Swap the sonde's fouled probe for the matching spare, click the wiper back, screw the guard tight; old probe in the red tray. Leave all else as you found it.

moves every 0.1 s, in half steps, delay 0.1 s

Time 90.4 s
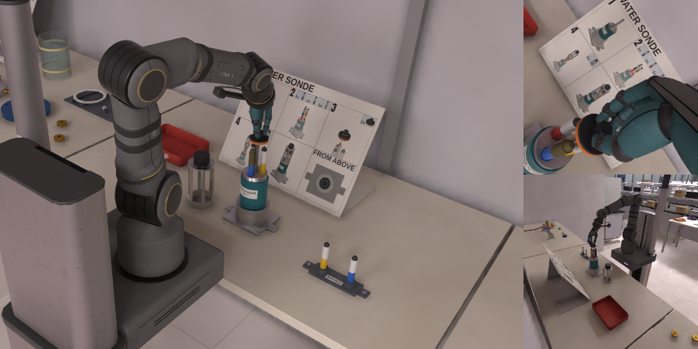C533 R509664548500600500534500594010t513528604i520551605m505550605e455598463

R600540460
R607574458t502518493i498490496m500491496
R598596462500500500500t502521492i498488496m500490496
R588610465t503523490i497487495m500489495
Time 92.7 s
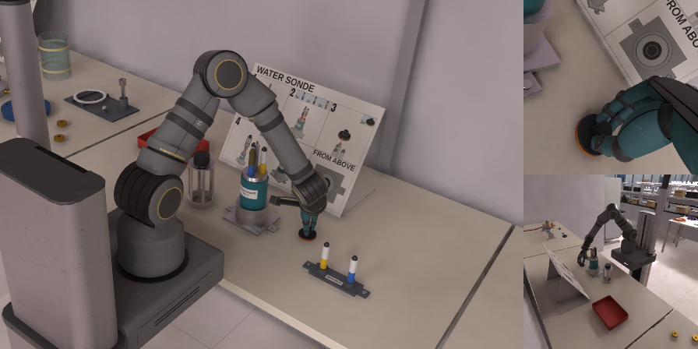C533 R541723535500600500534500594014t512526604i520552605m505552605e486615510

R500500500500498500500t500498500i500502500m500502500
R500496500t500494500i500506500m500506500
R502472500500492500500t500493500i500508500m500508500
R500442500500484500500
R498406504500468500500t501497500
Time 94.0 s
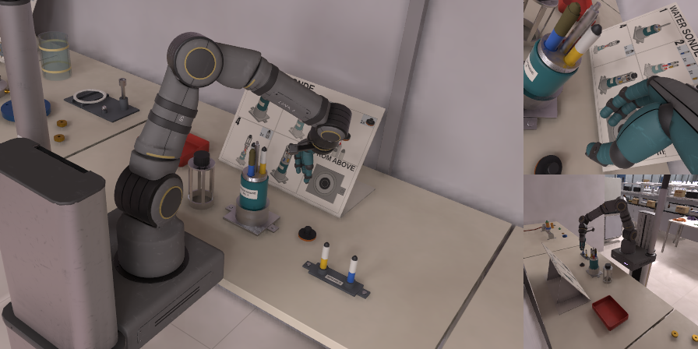C533 R532680538501600500468500595030t513518604i520561605m505561605e473602494

R404406529500434502500
R390434532500434502500
R384466533500436502500
R402510528500442502500
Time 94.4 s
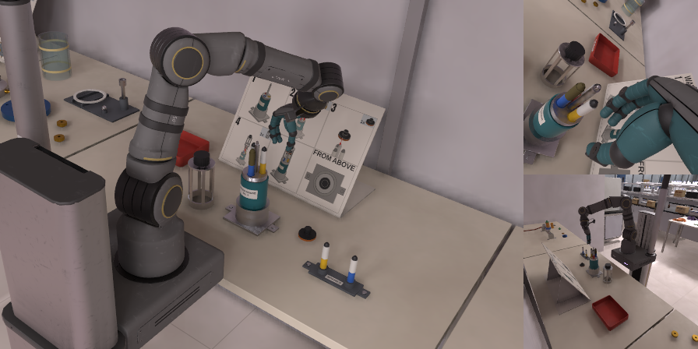C533 R516665542501600500436500577030t513518604i520561605m505561605e467599488

R433540520500450502500
R463542512500468502500
hold
hold
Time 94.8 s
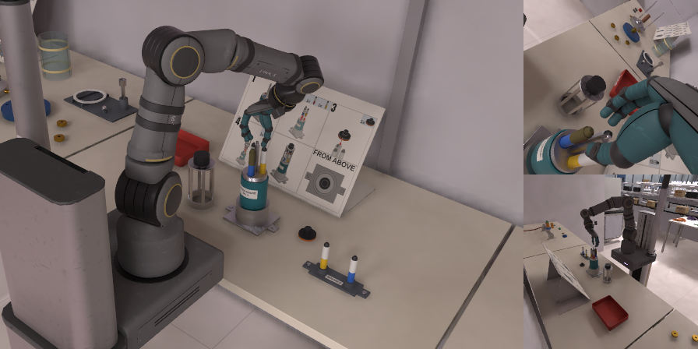C533 R505670545500600500418500557030t513518604i520561605m505561605e467600490

R500502500
R502500500500500500500
R502500500
R502510500t500505500i500495500m500495500
R500526500
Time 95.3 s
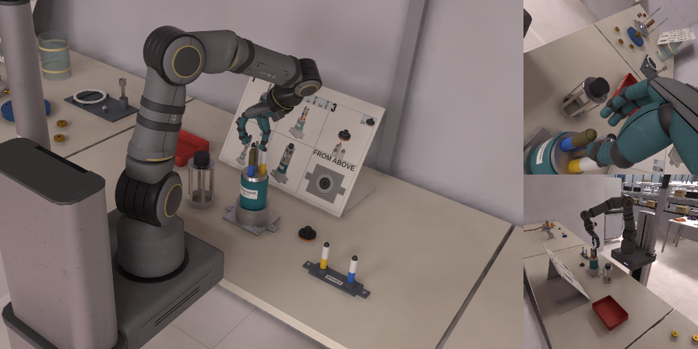C533 R505670545500600500418500557030t513518604i520561605m505561605e467600490

R500540500i500495500m500495500
R500544500t500504500i500495500m500495500
R500538500t500504500i500495500m500495500e503504520
R500524500i500495500m500494500
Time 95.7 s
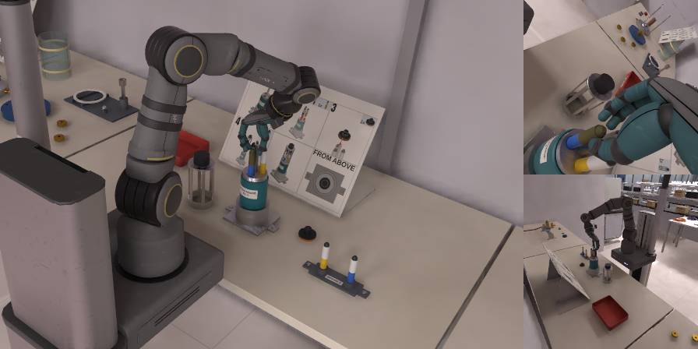C533 R504677545500600500418500557018t513524604i520554605m505554606e468601493

Rt500504500i500495500m500494500
Rt500504500i500495500m500494500
Rt500504500i500494500m500500499
Rt500504499i500498499m500497498
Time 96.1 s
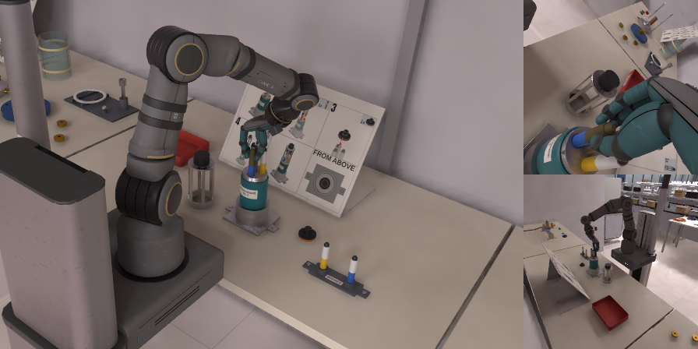C533 R504679545500600500418500557010t513526605i520549606m506549606e468601494

Rt501513495i499495497m499493496
Rt501516494i498493496m499491496
hold
R502496500m500491497
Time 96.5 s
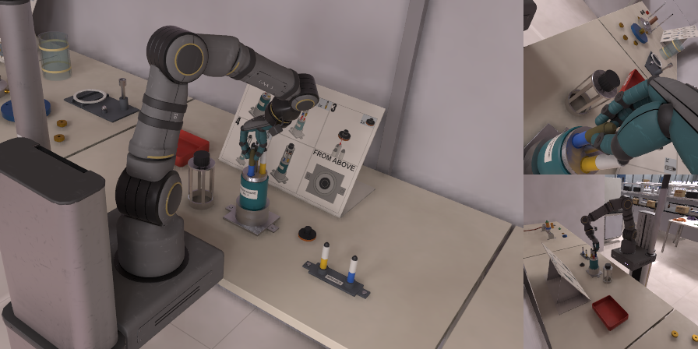C533 R504679545500600500418500557007t513528604i520548605m505549605e468601494

R502490500i498493498
R502486500m500491496
R502482500t501516494i498492497m499490495
R502476500t501518493i498490496m499489494
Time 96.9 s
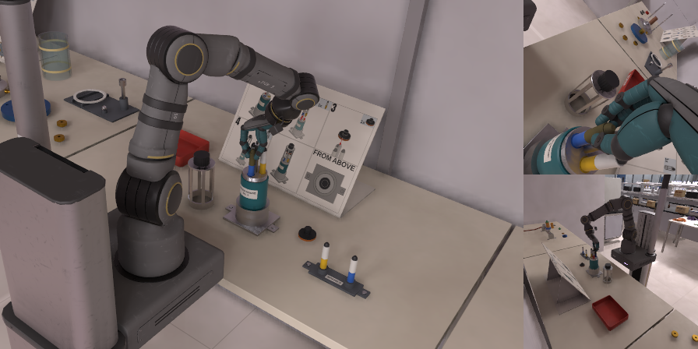C533 R504678545500600500418500557007t513528604i520548605m506549606e468601494

R500466498t502520492i498489496m499488494
R500438498t502521491m499488494
R500412500t501515495i499493498m499491496
R498390502500502498500i499493497
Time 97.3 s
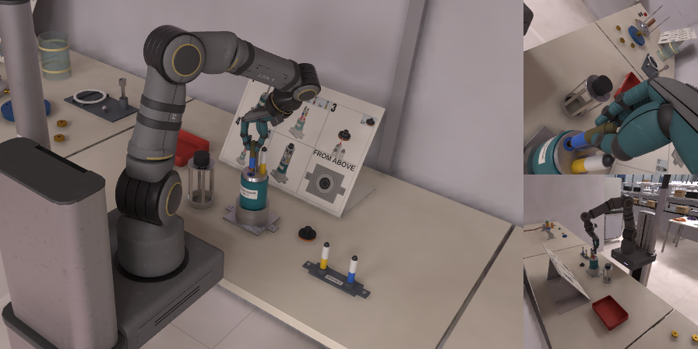C533 R504669545500600500418500557006t513529604i520548605m505548606e466599490

R490388507502506496500
R471426522507516490500t501517494i498492497m500490495
R450474539511528487500t501519493i498491497
R435516552513536481500t501515495i498494498m500492496
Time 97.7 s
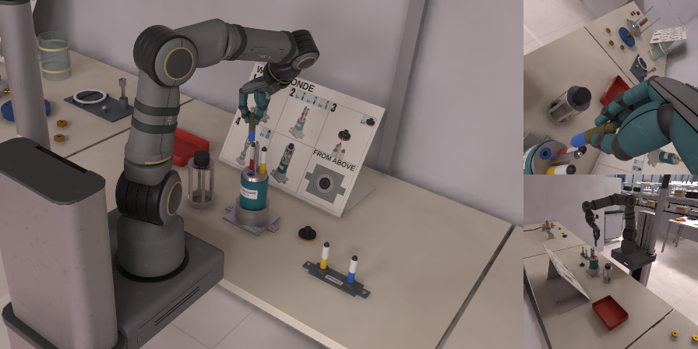C533 R500655548505600503422502563006t513528604i520547605m506548606e463598482

R428534560513540479500t501516494i498493497m499491495
R426544564511540475500t501518493i498492496m499490495
R426548570511540475500t501520492i498490496m499489494
R424552576512540473500t501521491i498490496m499488494
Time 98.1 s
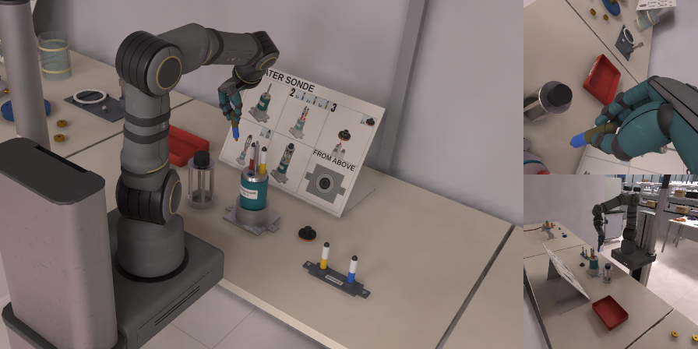C533 R489662559520598506439507579006t513529604i520547605m505548605e459597471

R425556582510540473500
R425562588507540474500
R425564592507538474500
R427564590509532478500
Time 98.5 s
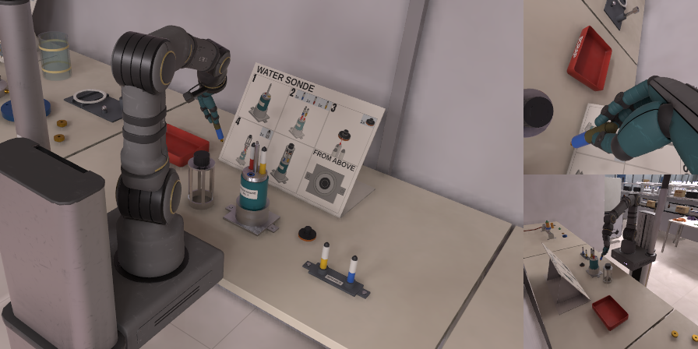C533 R477672572536593503461512591005t513529604i520547605m504548605e457597476

R431560588509528480500
R433562592509526482500
R434564598509524482500
R436570606509524482500
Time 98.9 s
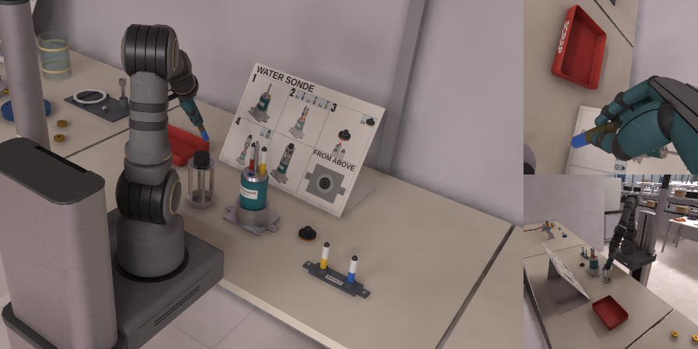C533 R465682587546589500477512597005t513529604i520547605m504548606e457599493

R438574609511524485500
R442576611511522487500
R446578611511520487500
R450580611511516489500
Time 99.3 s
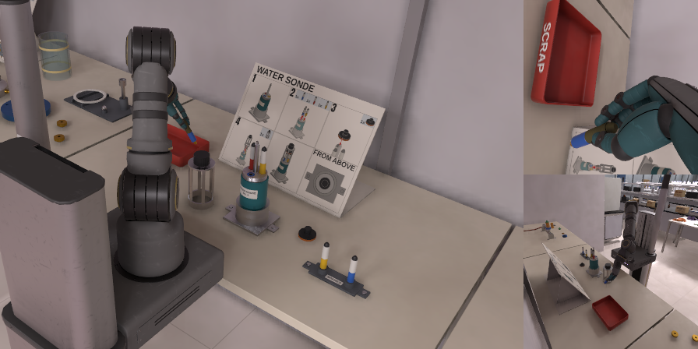C533 R455693605553585498491508599005t513530604i520547605m504548606e452610515

R456582612513514489500
R462580604512510493500
R471576590512506495500
R484566561
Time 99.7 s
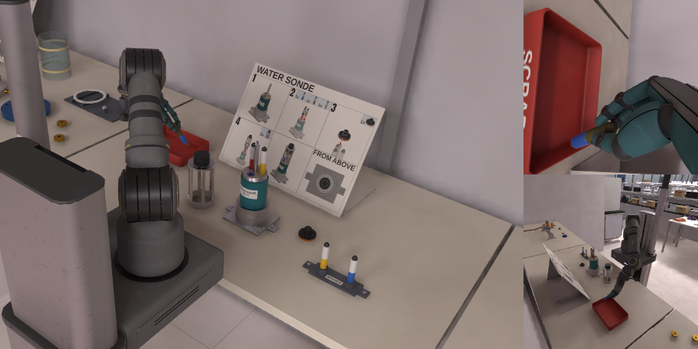C533 R448705621556583498498503600005t513530604i520547605m504548606e446624528

R494554534
R501534512502500498500
Rt500516494i498491497m500489495
Rt499513495i498493497m500491495
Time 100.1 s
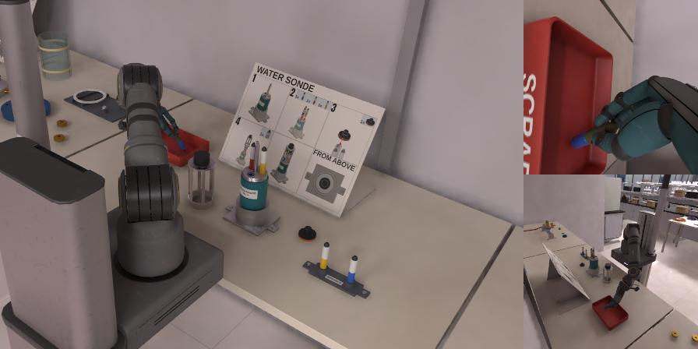C533 R446713627557582500499501600005t513530604i520547605m504548606e442635534

hold
hold
hold
hold
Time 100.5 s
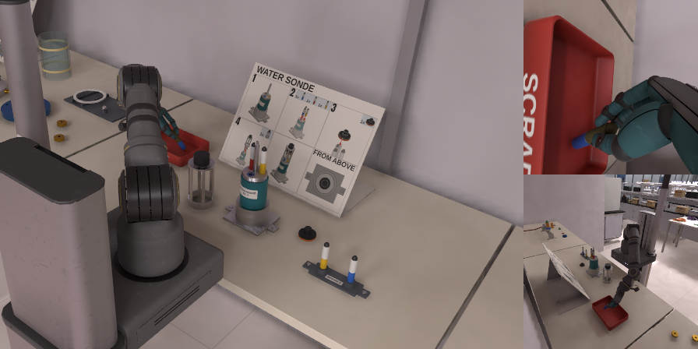C533 R446713627557582500499500600006t512529604i520547605m504548605e442636534

hold
R502498498
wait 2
R500502498t500511497i499495498m501493497
R498504498t500504499i500498499m500498499
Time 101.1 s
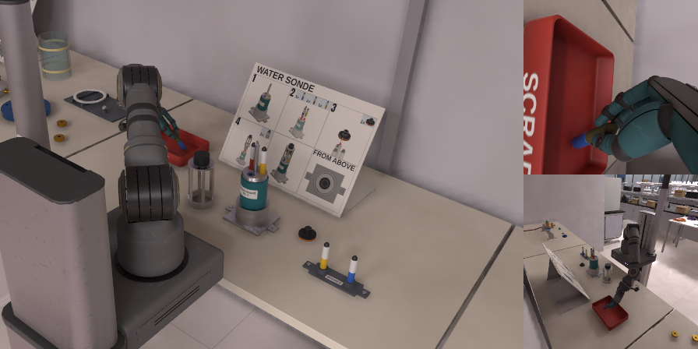C533 R446713627557582500499500600006t512528604i520547605m504548605e442636534

R494506498t500499500i500501500m500501500
R492508500i500502500m499501500
R490508499t500499500i500502500m500502500
R492502500500498500500t500498500i500502500m500502500
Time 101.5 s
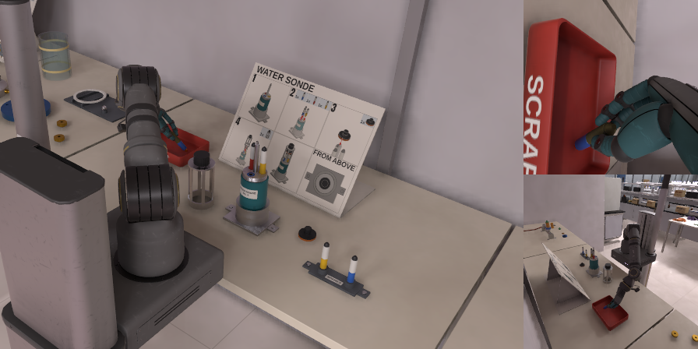C533 R445715627557582500499500600010t512526604i520549605m504550605e441637535

R496476498t500494500i500507500m500507500
R502446496500500502500t500490500i500511500m500511500
R511410489498502506500t500493500m501509500
R521386479495502510500
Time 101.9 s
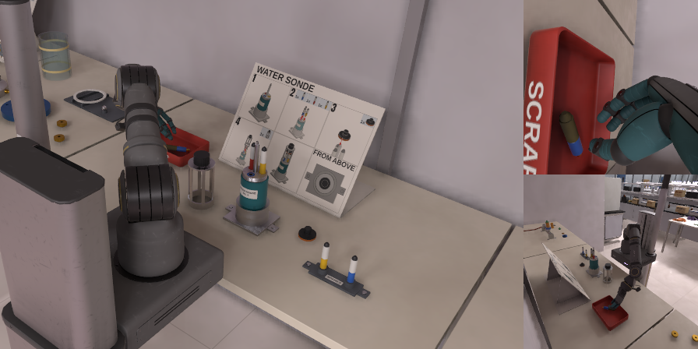C533 R444710627557582501498500600026t512519604i520557605m504558605e442633533

R532376464493502512500
R545378450493502512500
R556388437493504512500
R564398426493504512500
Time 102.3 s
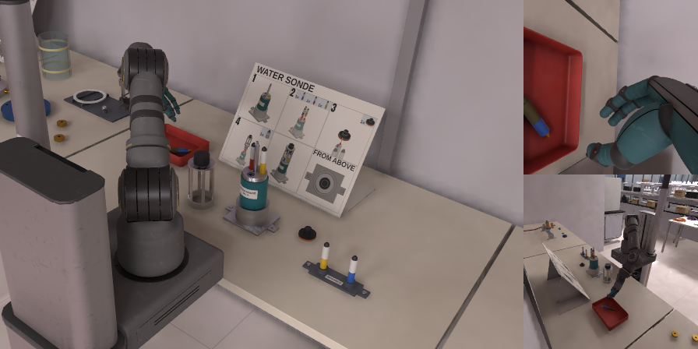C533 R448693622553585498499503600031t512517604i520560605m505561605e448622527

R573410418493504512500
R577420410495504512500
R583430407495504512500
R586438403495504510500
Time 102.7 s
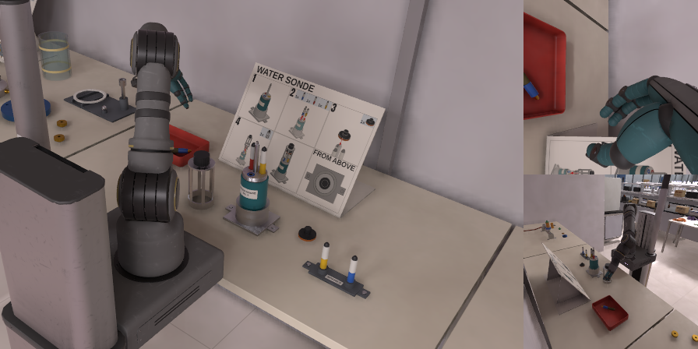C533 R459677609547588495500506600031t512517604i520561605m505561605e455608513

R588446401493504512500
R590454399493504512500
R592460397495504512500
R592466395497506512500
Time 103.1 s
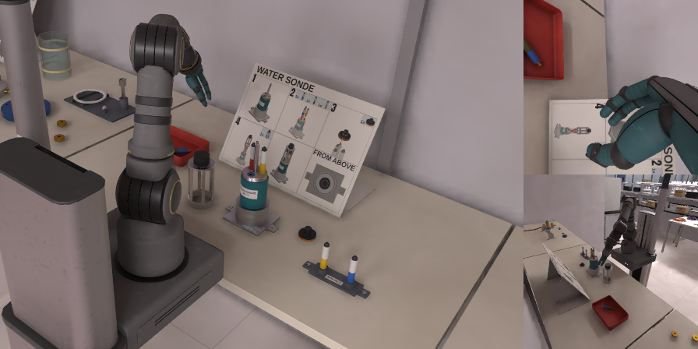C533 R475667591540591491502509600031t512517604i520561605m505561605e459599492

R592470395497506512500
R592476395497506512500
R594480395497504512500
R594484393497504510500
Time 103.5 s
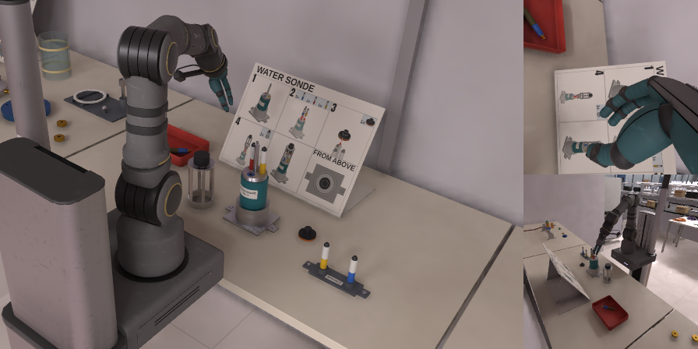C533 R490662574534593489504510599031t512517604i520561605m505561605e456597478

R594488393499504510500
R594492393499504510500
R594498393501504512500
R594502393501504512500
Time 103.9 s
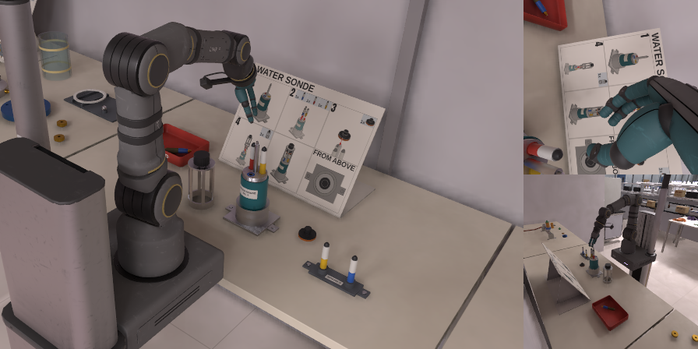C533 R506661556528595489506510599031t512517604i520561605m505561605e454598469

R592508393501504512500
R592510395501504510500
R592516395501504510500
R592520395501504510500
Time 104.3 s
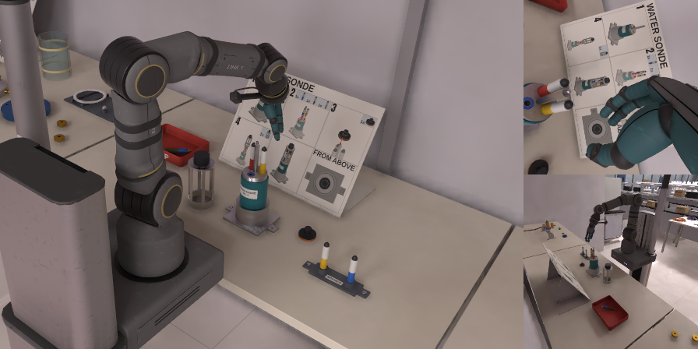C533 R519662541522597490507509599031t512517604i520561605m505561605e455598466

R592526395503504510500
R592530397503504510500
R592536397505504510500
R590542399504504508500
